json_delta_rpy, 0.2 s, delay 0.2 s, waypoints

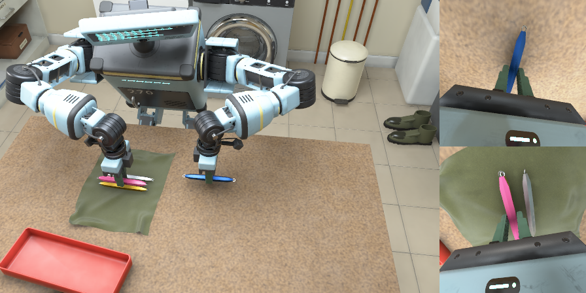R 516 -11 41, 0 -1 -100, -100 4 0, 19. L 474 256 44, -1 0 -100, 100 1 -1, 19. Base. Camera 1291 380 995, -71 -8 -70, -12 99 1

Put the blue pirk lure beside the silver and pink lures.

{"right": {"position": {"x": 0.1, "y": -1.0, "z": -6.0}, "rotation": {"roll": 0.0, "pitch": -0.1, "yaw": 0.0}, "grip": 0.23}, "left": {"position": {"x": 0.0, "y": 0.1, "z": 42.1}, "rotation": {"roll": 0.0, "pitch": -0.6, "yaw": -0.5}, "grip": 0.07}, "base": {"forward": 0.6, "left": 0.1, "turn_left": 0.0}}
